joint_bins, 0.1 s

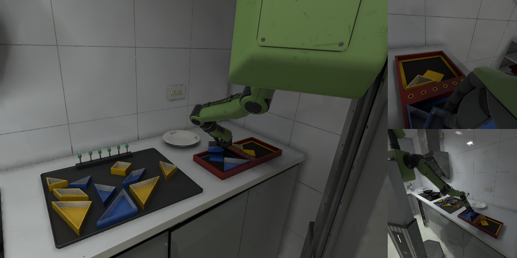R joints 6 36 54 -89 160, 277 -606 84, 10 -41 -91, -97 -26 1, 0, tips 15 38 124, 23 52 125, 6 52 125, -10 43 56. Torso joints 909. Base. Camera 51 391 550, 32 -87 -36, -93 -37 6

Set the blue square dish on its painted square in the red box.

129 127 123 134 130 0 128 128 128 128 128 128 128 128 128 128 128 128 128 128 128 128
